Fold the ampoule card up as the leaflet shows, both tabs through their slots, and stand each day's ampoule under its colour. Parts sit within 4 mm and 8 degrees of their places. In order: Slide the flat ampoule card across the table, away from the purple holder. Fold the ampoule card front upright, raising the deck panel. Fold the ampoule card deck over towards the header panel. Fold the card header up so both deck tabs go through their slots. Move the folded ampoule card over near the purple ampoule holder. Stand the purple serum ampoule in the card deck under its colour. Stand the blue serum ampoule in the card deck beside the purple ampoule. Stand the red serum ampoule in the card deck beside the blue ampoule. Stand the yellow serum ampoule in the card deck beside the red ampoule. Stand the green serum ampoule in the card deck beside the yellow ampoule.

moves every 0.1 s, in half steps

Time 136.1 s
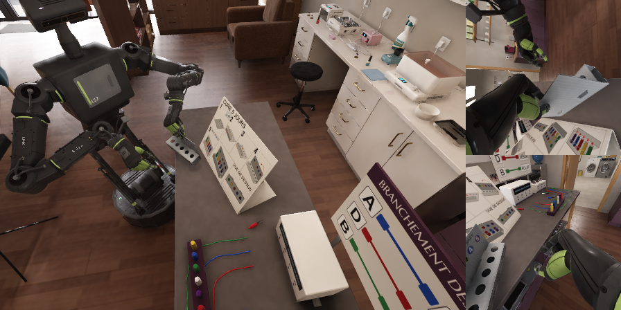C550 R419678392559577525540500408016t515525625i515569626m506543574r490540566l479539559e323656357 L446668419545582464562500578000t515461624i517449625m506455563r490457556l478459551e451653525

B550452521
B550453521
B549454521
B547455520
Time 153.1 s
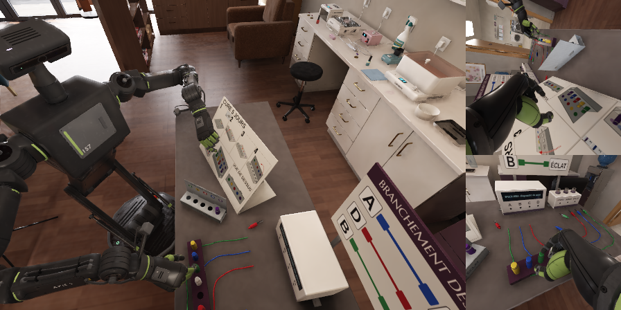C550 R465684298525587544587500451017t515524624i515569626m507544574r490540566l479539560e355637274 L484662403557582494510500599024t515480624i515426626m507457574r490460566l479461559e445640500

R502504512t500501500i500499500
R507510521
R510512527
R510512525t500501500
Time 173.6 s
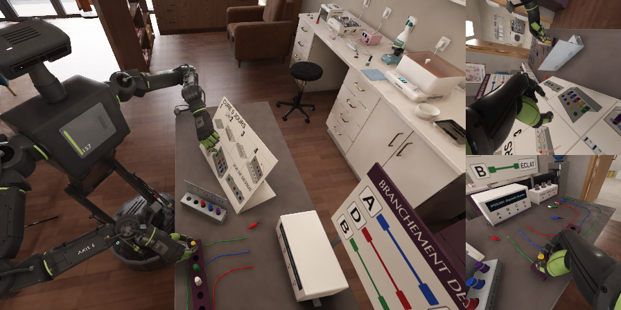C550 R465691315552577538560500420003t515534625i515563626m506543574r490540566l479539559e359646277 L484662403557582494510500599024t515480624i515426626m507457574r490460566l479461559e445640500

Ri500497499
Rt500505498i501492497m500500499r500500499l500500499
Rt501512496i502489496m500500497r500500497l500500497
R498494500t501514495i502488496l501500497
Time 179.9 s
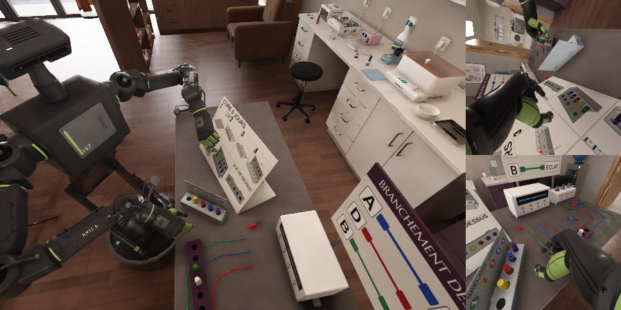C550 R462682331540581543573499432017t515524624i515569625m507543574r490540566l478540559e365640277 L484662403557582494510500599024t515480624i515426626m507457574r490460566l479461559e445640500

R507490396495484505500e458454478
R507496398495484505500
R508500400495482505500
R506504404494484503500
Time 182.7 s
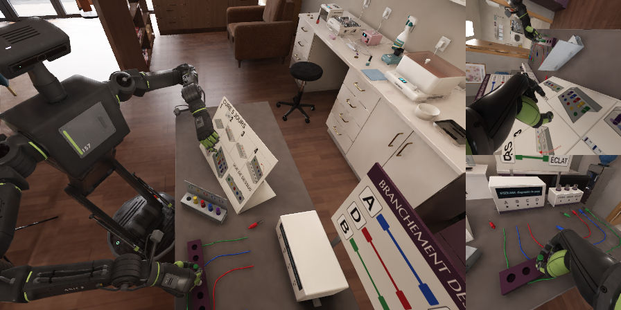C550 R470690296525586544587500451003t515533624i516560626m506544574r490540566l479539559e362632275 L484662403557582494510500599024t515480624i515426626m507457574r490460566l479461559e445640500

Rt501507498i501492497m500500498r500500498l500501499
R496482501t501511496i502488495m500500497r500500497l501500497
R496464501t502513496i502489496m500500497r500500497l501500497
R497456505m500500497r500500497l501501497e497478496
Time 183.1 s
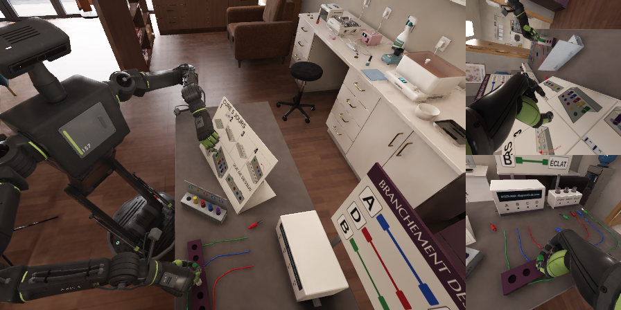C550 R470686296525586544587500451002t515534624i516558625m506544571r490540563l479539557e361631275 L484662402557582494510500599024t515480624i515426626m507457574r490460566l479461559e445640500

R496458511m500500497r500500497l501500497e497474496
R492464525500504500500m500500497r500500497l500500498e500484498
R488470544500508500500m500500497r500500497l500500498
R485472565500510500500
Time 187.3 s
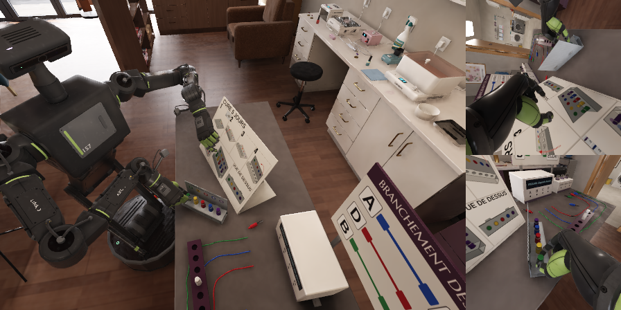C550 R455691362539587531562500422005t515533624i516560625m507545563r490542556l478541551e392643296 L484662403557582494510500599024t515480624i515426626m507457574r490460566l479461559e445640500

hold
Ri500503500m500499503r500499502l500499502
R496494499i499503500r500499504l500499503
R489480492t500499500m500499507l501497504
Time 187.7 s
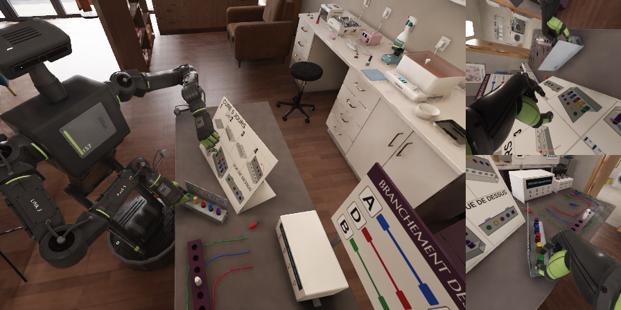C550 R455691362539587531562500422011t515529624i516565625m507544565r490541558l478540553e392643296 L484662403557582494510500599024t515480624i515426626m507457574r490460566l479461559e445640500

R482464485t500496500i500504500m500500505r500499506l501499505
R482458474i500503500m500500504
R485458464t500494500i500505500m500500502r500500504l500501503e476470471
R485456450m500500502r500500502l500500502e462462459
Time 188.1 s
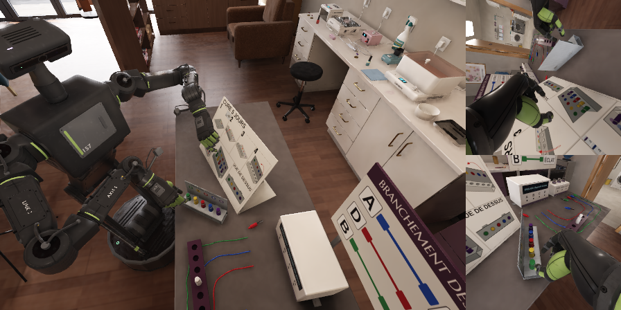C550 R452683356539587531562500422017t515524624i515569625m507544571r490540564l479539558e388638291 L484662403557582494510500599024t515480624i515426626m507457574r490460566l479461559e445640500

R483450438t500495500i500505500m500500502r500500502e449462455
R483450436m500500502e443464456
R485454440t500498501m500500502e444470462
R487462453e453476470
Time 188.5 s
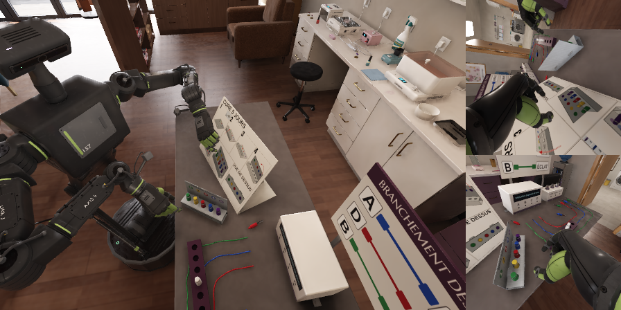C550 R449673343539587531562500422024t515520624i515574625m507544573r490540566l478539559e376630281 L484662403557582494510500599024t515480624i515426626m507457574r490460566l479461559e445640500

R491472465e465482479
R495482479e478490487
R496488488e489492494
hold
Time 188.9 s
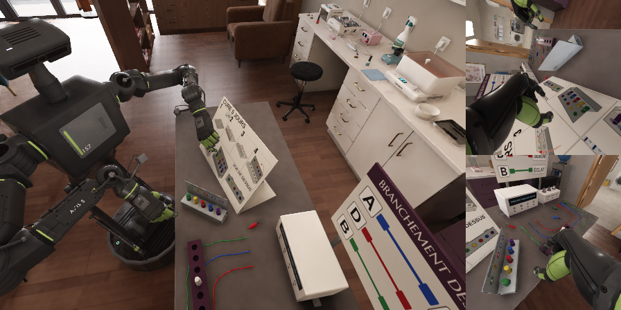C550 R448669337539587531562500422024t515520625i515574625m507544574r490540566l478539559e371627278 L484662403557582494510500599024t515480624i515426626m507457574r490460566l479461559e445640500

R496498499
hold
hold
hold
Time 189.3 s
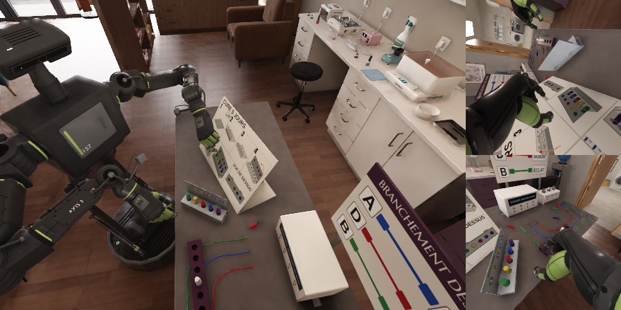C550 R448669337539587531562500422024t515520625i515574625m507544574r490540566l478539559e371627278 L484662403557582494510500599024t515480624i515426626m507457574r490460566l479461559e445640500

hold
hold
hold
hold
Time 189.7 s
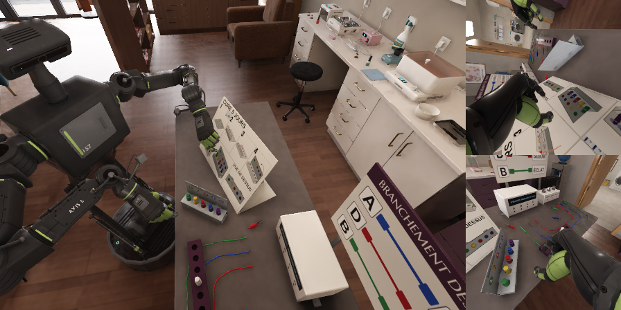C550 R448669337539587531562500422024t515520625i515574625m507544574r490540566l478539559e371627278 L484662403557582494510500599024t515480624i515426626m507457574r490460566l479461559e445640500

done
